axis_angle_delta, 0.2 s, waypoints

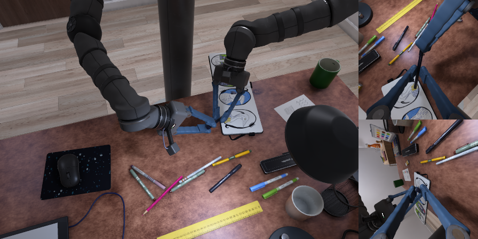R 530 181 118, -35 75 -56, 28 -48 -83, 11. L 471 216 87, 49 -11 -87, -40 -91 -12, 8. Camera 979 165 772, -57 -9 -82, -15 99 -1

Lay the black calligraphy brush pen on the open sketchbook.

right position: -0.2 0.1 0.0; rotation: 0.16 0.96 0.22 0.5; gripper: 0.0
left position: 0.3 -0.2 0.3; rotation: 0.44 -0.69 -0.58 0.9; gripper: 0.0
